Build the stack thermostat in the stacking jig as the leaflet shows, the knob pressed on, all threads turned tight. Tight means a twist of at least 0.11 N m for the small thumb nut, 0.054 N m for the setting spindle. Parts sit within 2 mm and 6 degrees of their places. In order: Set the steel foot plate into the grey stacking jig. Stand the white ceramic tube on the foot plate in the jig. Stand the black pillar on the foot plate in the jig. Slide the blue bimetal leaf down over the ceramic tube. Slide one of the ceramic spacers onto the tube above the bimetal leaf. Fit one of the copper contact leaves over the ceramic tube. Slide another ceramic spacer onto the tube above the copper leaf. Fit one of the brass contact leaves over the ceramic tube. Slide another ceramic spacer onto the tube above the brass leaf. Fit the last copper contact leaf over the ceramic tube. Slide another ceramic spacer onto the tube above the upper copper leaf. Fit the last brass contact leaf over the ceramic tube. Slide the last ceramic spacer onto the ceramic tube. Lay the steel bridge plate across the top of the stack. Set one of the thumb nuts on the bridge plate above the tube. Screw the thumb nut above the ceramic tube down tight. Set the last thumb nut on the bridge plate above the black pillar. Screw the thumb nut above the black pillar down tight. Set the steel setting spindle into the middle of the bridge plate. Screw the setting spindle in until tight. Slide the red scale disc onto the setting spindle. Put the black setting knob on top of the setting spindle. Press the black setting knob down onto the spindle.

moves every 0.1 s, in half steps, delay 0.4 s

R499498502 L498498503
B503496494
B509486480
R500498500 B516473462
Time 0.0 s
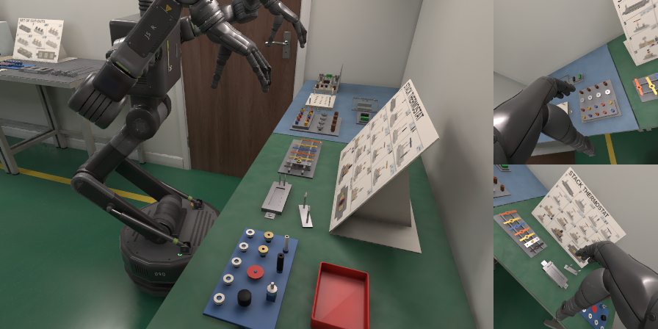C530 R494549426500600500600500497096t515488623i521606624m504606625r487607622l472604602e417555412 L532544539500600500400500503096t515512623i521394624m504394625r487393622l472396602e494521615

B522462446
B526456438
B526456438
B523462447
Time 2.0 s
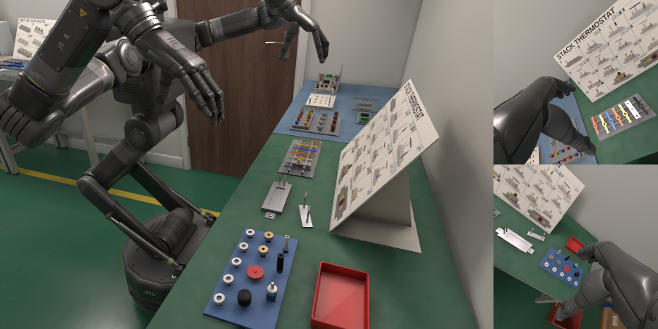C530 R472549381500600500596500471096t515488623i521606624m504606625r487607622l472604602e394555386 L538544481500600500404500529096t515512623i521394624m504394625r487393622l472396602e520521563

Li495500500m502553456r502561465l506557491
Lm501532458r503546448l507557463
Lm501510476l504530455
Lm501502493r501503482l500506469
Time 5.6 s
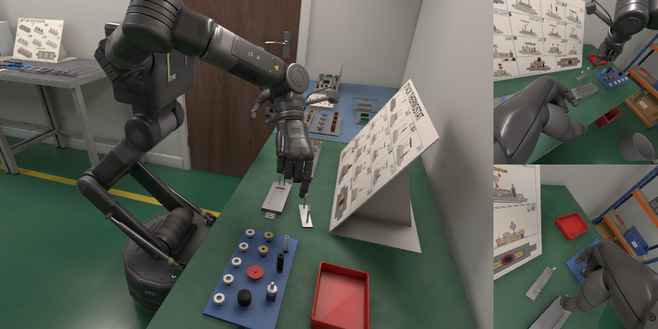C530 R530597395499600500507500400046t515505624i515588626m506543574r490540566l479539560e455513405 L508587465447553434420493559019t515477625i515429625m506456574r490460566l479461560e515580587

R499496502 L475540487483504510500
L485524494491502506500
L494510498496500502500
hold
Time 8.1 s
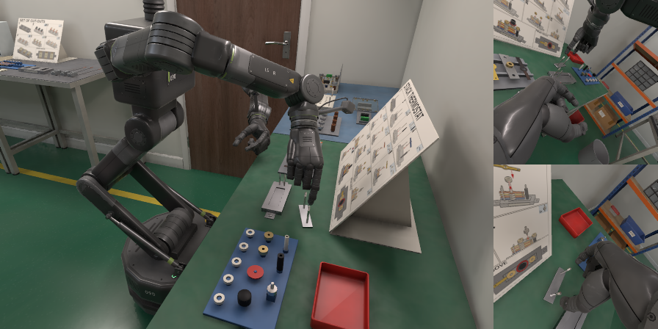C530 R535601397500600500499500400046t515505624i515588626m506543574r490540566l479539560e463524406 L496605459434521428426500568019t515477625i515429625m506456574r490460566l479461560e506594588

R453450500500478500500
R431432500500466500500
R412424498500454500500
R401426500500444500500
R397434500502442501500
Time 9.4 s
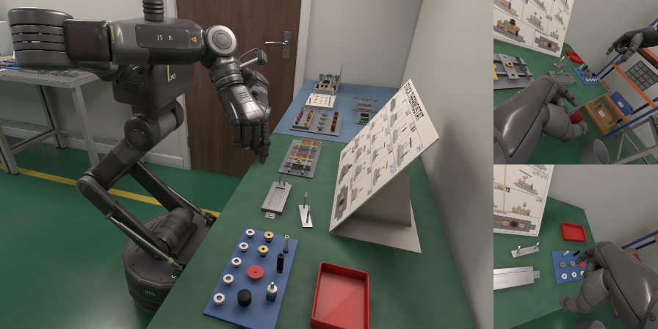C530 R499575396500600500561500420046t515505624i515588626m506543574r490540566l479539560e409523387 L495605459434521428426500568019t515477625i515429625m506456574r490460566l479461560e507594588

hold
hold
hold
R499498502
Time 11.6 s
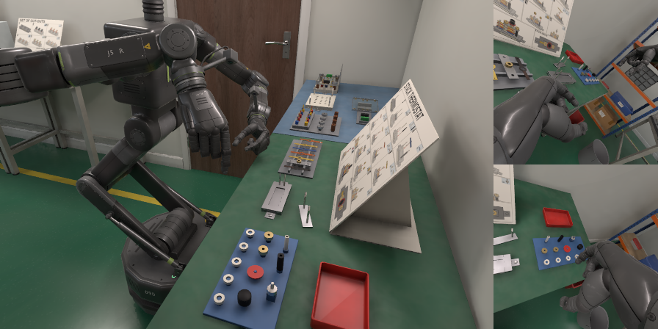C530 R483576385503600509547506412046t515505624i515588626m506543574r490540566l479539560e392538386 L495605458434521428426500568019t515477625i515429625m506456574r490460566l479461560e506594588

R505526511510508500500e510534497 Le497508500
R513520517511506498500e517536497
R518522520510506500500e525532496
R522518524509504501500e531526495
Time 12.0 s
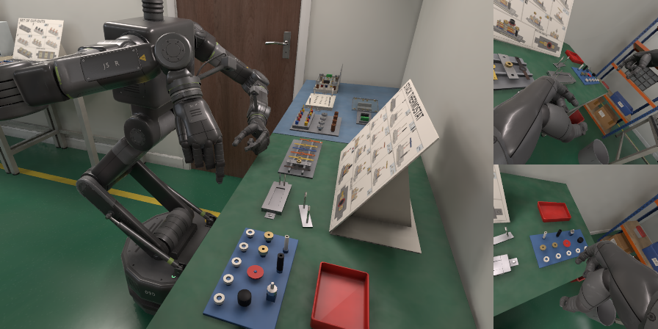C530 R481581384506599515540512409046t515505624i515588626m506543574r490540566l479539560e391544386 L495605458434521428426500568019t515477625i515429625m506456574r490460566l479461560e507594588

R526516526507502500500e532520496
R528512530506500502500e535518496
R529508531e535512496
R531504532502498501500e540508496
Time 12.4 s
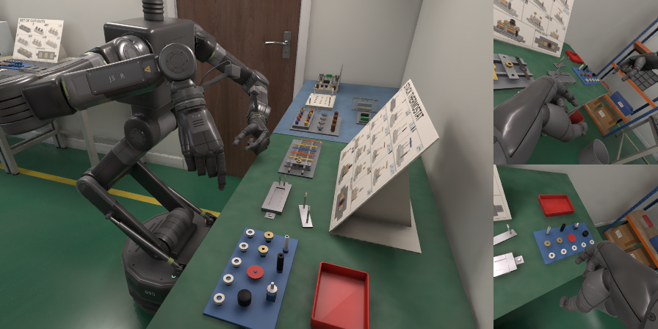C530 R484586387507597522536518408046t515505624i515588626m506543574r490540566l479539560e395550386 L495605459434521428426500568019t515477625i515429625m506456574r490460566l479461560e507594588

R532500531500496500500e541500498
R532496531499496502500e540496496
R531494529496496502500e541492498
R528490525493496503500e538486498
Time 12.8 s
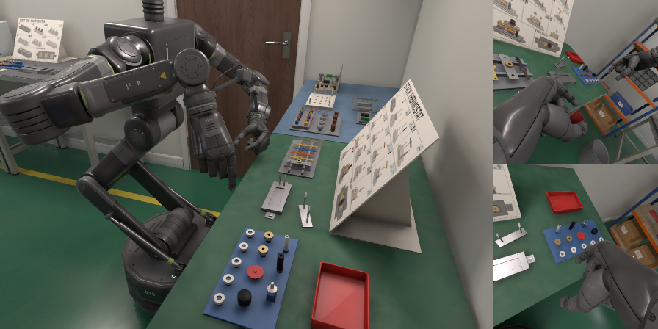C530 R489588393506597525536522409046t515505624i515588626m506543574r490540566l479539560e403553385 L496605459434521428426500568019t515477625i515429625m506456574r490460566l479461560e507594588

R525486523492496501500e537482500
R525482520490498503500e536478499
R522480518490498503500e534474500
R521480515489498502500e533472502
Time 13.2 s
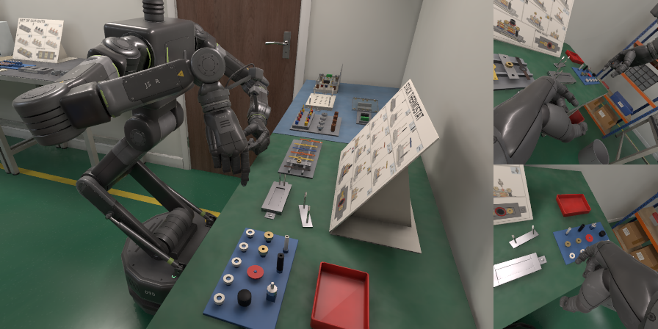C530 R495588398504597524538521410046t515505624i515588626m506543574r490540566l479539560e411552384 L496605459434521428426500568019t515477625i515429625m506456574r490460566l479461560e507594588

R517478510489498502500e526472502
R514478508486500502500e528470503
R512476504487500501500e522470504
R509478504487500501500e519470504
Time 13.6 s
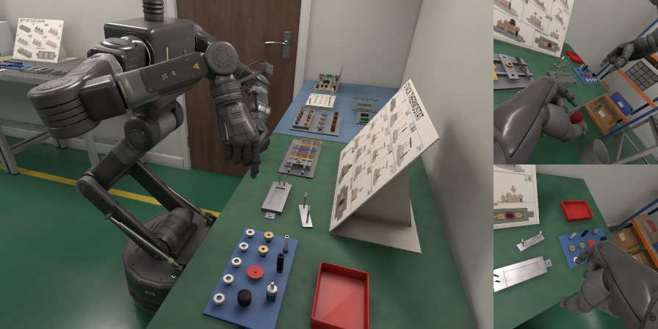C530 R500585401502598518539516409046t515505624i515588626m506543574r490540566l479539560e418547384 L496605459434521428426500568019t515477625i515429625m506456574r490460566l479461560e507594588

R507478500489500502500e516472504
R504480501489502502500e516474504
R504482501492502501500e512476504
R503484500493502500500e508480503
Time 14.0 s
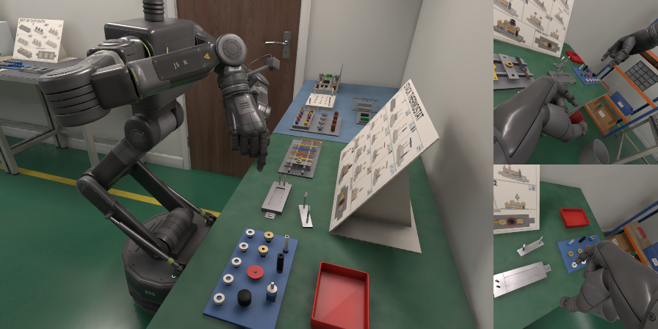C530 R502582401501599511539510409046t515505624i515588626m506543574r490540566l479539560e421543385 L496605459434521428426500568019t515477625i515429625m506456574r490460566l479461560e507594588

R503484500493500500500e508484503
R500488500e503488502
R499492502497500500500e502490501
R499494502
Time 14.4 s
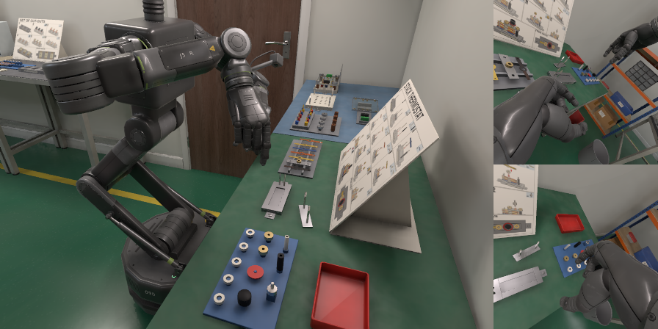C530 R504579401500600504539504408046t515505624i515588626m506543574r490540566l479539560e424538386 L496605459434521428426500568019t515477625i515429625m506456574r490460566l479461560e507594588

R499496502
hold
hold
R509506501497504500500
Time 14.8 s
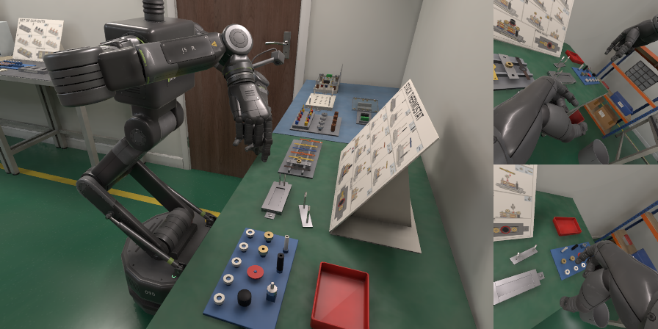C530 R504577400500600501538501408046t515505624i515588626m506543574r490540566l479539560e425535386 L496605459434521428426500568019t515477625i515429625m506456574r490460566l479461560e507593588

R522516501497508500500
R547536497500516500500
R568552495500524500500
R589570493500534500500
R598576494497540500500
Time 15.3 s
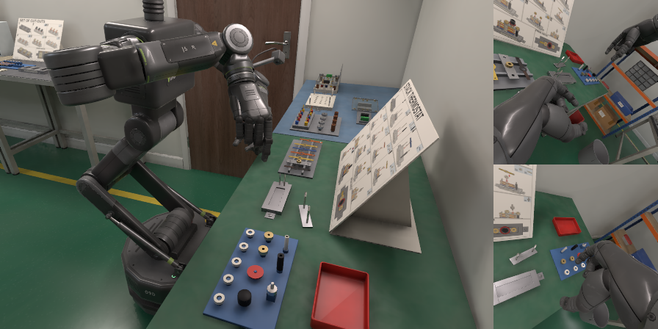C530 R505578400500600500537500407046t515505624i515588626m506543574r490540566l479539560e427535386 L496605459434521428426500568019t515477625i515429625m506456574r490460566l479461560e507593588

R595574495498540499500e610524552
R582566495498534499500
R561548494497524498500
R538530498498514499500
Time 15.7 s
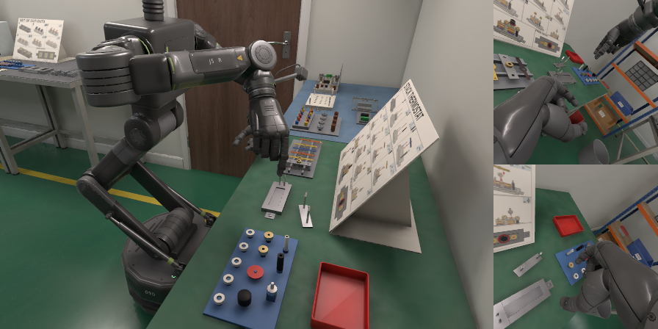C530 R519588398499600500520501402046t515505624i515588626m506543574r490540566l479539560e445538392 L496605459434521428426500568019t515477625i515429625m506456574r490460566l479461560e507594588

R518512498
hold
R499498502498500499500
hold
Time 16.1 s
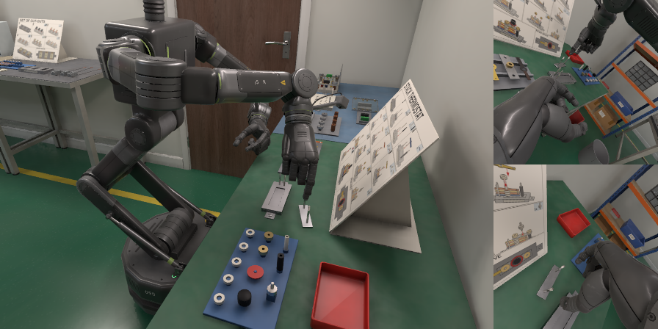C530 R533600397499600500501500400046t515505624i515588626m506543574r490540566l479539560e458542399 L496605459434521428426500568019t515477625i515429625m506456574r490460566l479461560e507594588

hold
R499508502
R499520502
R499530502
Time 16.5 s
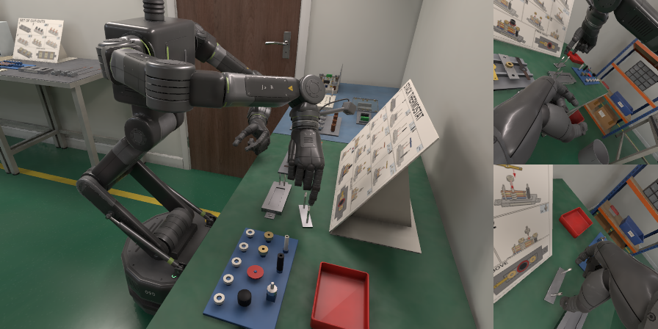C530 R535602397499600499498499400046t515505624i515588626m506543574r490540566l479539560e460543401 L496605459434521428426500568019t515477625i515429625m506456574r490460566l479461560e506594588

R499532502
R499524502
R499516502t500505500i500498500
R499508502t500507500i500496500
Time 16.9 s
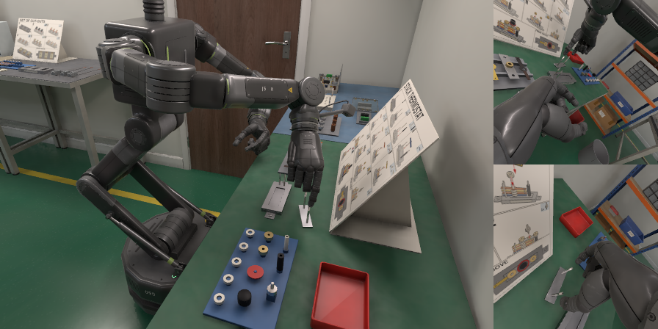C530 R535604397499600499498499400046t515505624i515588626m506543574r490540566l479539560e461545401 L496605459434521428426500568019t515477625i515429625m506456574r490460566l479461560e507594588

hold
Rt500505500i500496500
Rt500499500i500496500
Rt500501500i500498500
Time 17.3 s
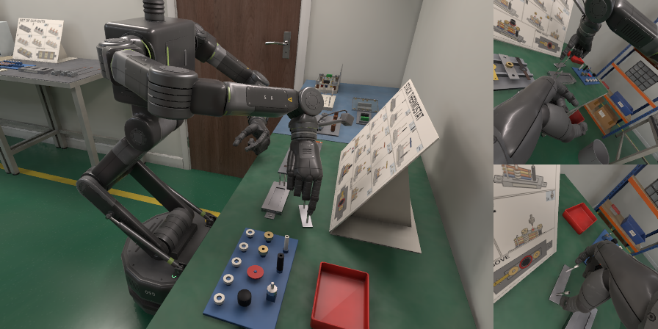C530 R535609397499600499498499400043t515508624i515587626m506543574r490540566l479539560e461547401 L496605459434521428426500568019t515477625i515429625m506456574r490460566l479461560e507594588

Rt500506500i500494500m500500498r500500498l500500498
Rt500510500i500493500m500500497r500500497
Rm500500497r500500497l501500497
R498492503t501509499i501492499m500500497r500500497
R498486503i501491499m500500497r500500497l501501497
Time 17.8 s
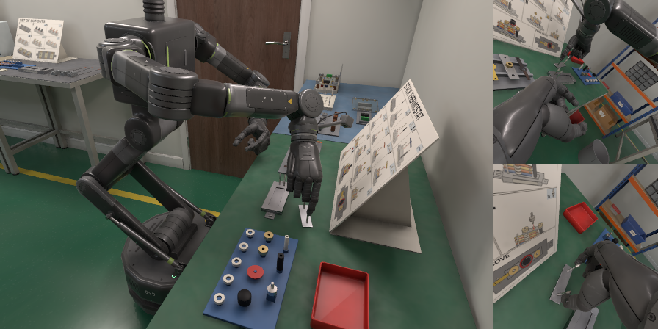C530 R535610397499600499498499400038t515511624i515583626m506543574r490540566l479539559e461547402 L496605459434521428426500568019t515477625i515429625m506456574r490460566l479461560e507594588

R499478502t500508499m500500497r500500497
R499472502m500500497r500500497l500500498
R499470502m500500497r500500497l500500498e498482499
R498472503
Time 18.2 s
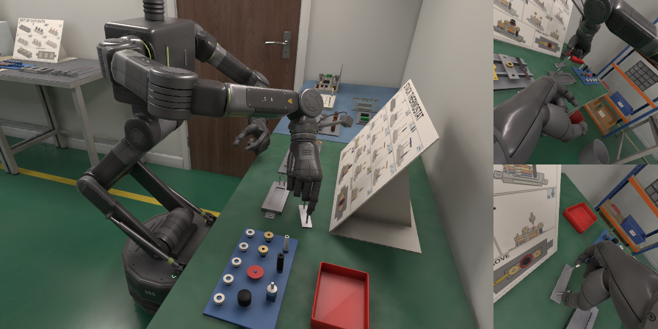C530 R535609397499600499498499400036t516512624i515583625m506544570r490540562l479540556e461547401 L496605459434521428426500568019t515477625i515429625m506456574r490460566l479461560e507594588

R499478502m500500497r500501498l500501498
hold
hold
Rm500501499r499501499l500501499
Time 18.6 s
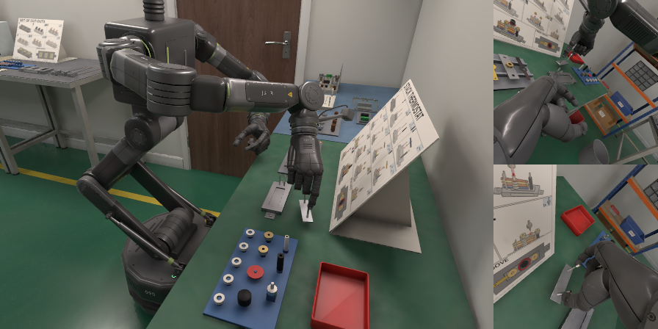C530 R535604397500600499498499400036t515512624i515583625m506544566r491540558l479540553e460544401 L496605459434521428426500568019t515477625i515429625m506456574r490460566l479461560e506594588

hold
R493496510500502500500
R482492522500506500500r500502499
R462488542497518500500
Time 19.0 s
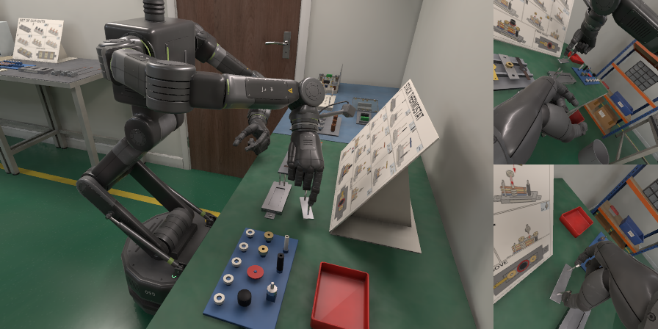C530 R535603396499600499498499400036t515512624i515583625m506544564r490541557l479541552e460543401 L496605459434521428426500568019t515477625i515429625m506456574r490460566l479461560e506594588

R440482566496532499500e503492502
R429480577494538501500e507480507
R433484572494536501500e512466511 Le501496498
R451496554496526502500e513468512
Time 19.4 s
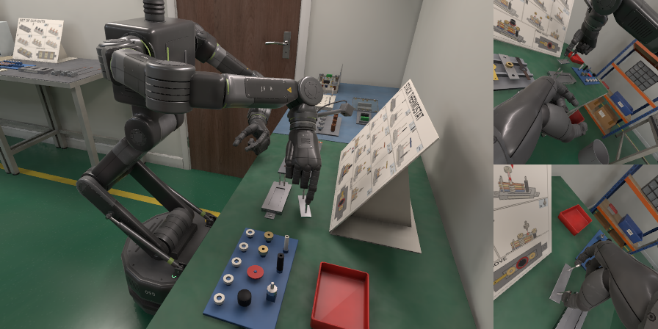C530 R534603399499600499496499400037t515512624i515583625m506545563r490543556l478542551e460543401 L496605459434521428426500568019t515477625i515429625m506456574r490460566l479461560e506594588

R472516529e513476512 Le500504500
R489524512e510486510
R496522505e507490507
R498518503e507492507
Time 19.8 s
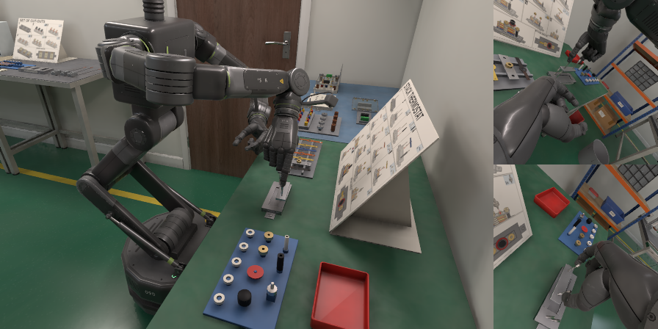C530 R522600412499600496474496404037t515512624i515583625m506545563r490543556l478542551e461540401 L496605459434521428426500568019t515477625i515429625m506456574r490460566l479461560e507593588

Re503496502 Le500498500
hold
hold
hold
